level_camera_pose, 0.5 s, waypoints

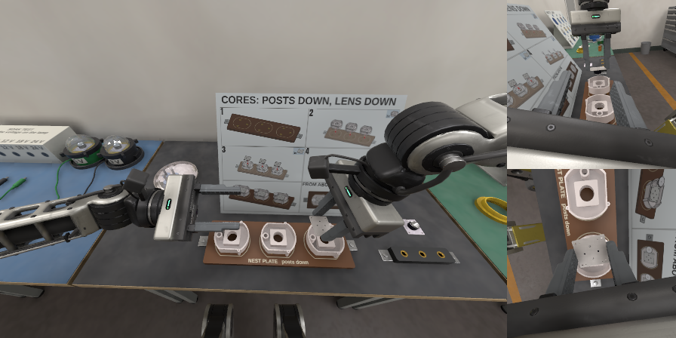R 137 310 154, -24 97 2, -10 -4 99, 39. L -36 269 164, 100 2 1, 0 32 -95, 52. Base. Head 0 46. Camera 1216, 0 72 70, 100 0 0
R534577288476597502490496599039 L491567291600502501500532405052 B500500500 E500500

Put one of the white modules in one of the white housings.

R540584288500600500503500600029 L492567291600500500500526404052
